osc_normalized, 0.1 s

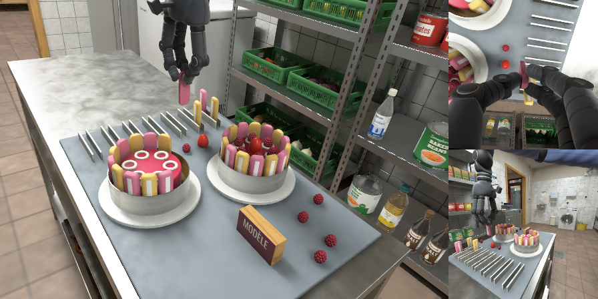R 765 101 186, 1 4 -100, 2 100 4, 4, tips 0 -14 176, 15 13 177, -15 12 178. Base. Camera 370 -438 434, 59 59 -55, 74 -66 9

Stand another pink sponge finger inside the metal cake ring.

[-0.057, -0.072, 0.011, 0.003, -0.001, -0.271, 1.00, 0.000, 0.000, 0.000, 0.000, 0.000, 0.000, 0.000, 0.000, 0.000, 0.000, 0.000, 0.000]
